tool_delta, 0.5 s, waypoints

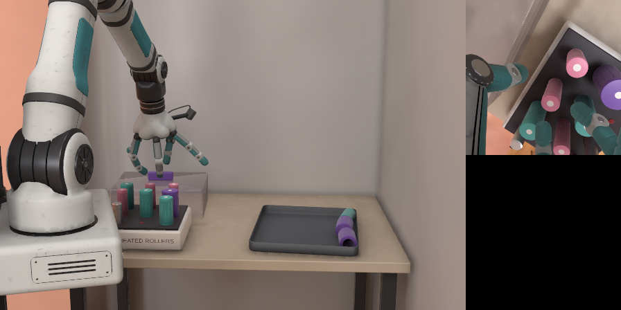R -187 390 1642, 4 97 22, -45 21 -87, 58, tips 0 -37 147, 112 -36 129, 22 30 147, -22 30 147, -107 -35 134. Base. Camera 554, 0 22 98, 100 0 0

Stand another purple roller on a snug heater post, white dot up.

R628484502504516538491t500503500i501500500m497497500r502497500l494498495 B500500500
